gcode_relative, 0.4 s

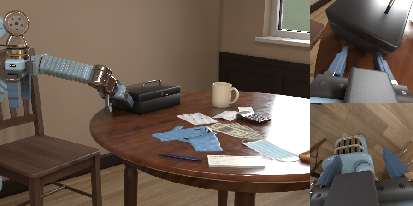R 424 -203 172, 0 0 -100, 0 -100 0, 94. L 660 292 50, 26 77 -59, 95 -32 0, 60. Camera 907 -1583 508, -6 97 -24, 100 7 1

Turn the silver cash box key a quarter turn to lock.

T1 G91 G1 X-0.4 Y-0.2 Z0.1
T2 G91 G1 X2.1 Y-18.0 Z23.8 A-3.1 B-11.1 C2.3 S64.7
